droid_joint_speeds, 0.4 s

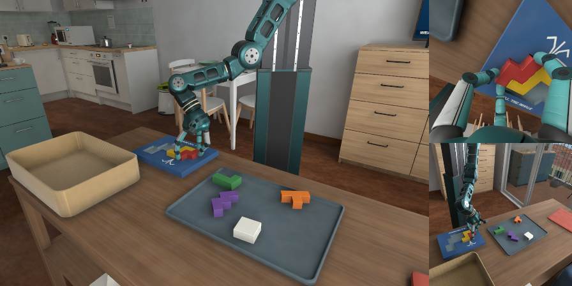R joints 66 26 53 30 -103 53, 285 -333 41, -2 -1 -100, -47 -88 2, 57, tips 0 -11 153, 63 36 152, -24 14 153. Torso joints 796. Base. Camera 1151 -173 475, -90 -10 -42, -10 99 -2

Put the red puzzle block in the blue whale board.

[0.00, 0.00, 0.00, 0.00, 0.00, 0.00, 0.48, 0.000, -0.031, -0.005, 0.053, 0.031, -0.002, -0.060, 0.034, 0.010, 0.000, 0.000, 0.000, 0.000]
